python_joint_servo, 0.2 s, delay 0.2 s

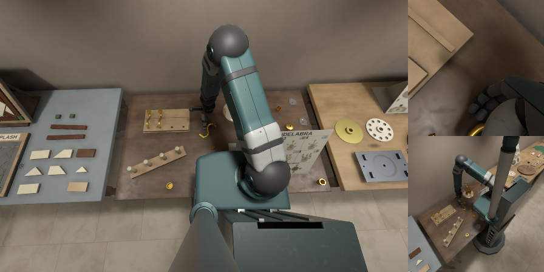R joints -22 57 113 10 23, 401 168 35, -60 1 -80, 80 -1 -60, 42, tips 15 18 124, 24 76 125, 6 75 125. Torso joints 733. Base. Head 0 69. Camera -4 173 898, 36 0 -93, 0 -100 0
arm.servo_j([-0.387, 0.988, 1.973, 0.179, 0.399])
arm.gripper.move(0.042)
arm.move_thumb(0.015, 0.018, 0.124)
arm.move_index(0.024, 0.076, 0.125)
arm.move_middle(0.006, 0.075, 0.125)
torso.move(0.733)
base.move(0.000, 0.000, 0.000)
head.move(0.000, 1.200)

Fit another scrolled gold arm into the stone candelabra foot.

arm.servo_j([-0.358, 0.981, 2.018, 0.142, 0.481])
arm.move_index(0.024, 0.075, 0.125)
arm.move_middle(0.006, 0.076, 0.125)
head.move(0.000, 1.198)
